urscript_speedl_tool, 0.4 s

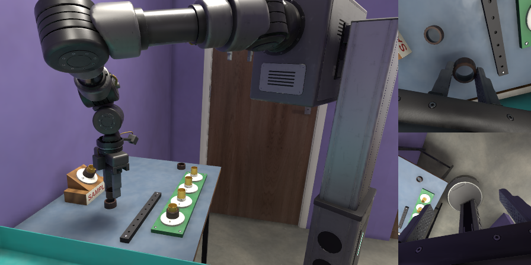R 188 -31 1231, 0 100 0, 85 0 53, 110. L -231 358 656, 0 100 0, 72 0 -69, 36. Camera 453, 1 26 97, 100 -4 0

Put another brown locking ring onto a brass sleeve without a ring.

speedl(in_tool([0.000, 0.000, 0.000, 0.00, 0.00, 0.00]), a=5) # right
rq_move(0) # right
speedl(in_tool([0.229, 0.108, 0.000, 0.01, -0.01, -0.89]), a=5) # left
rq_move(254) # left
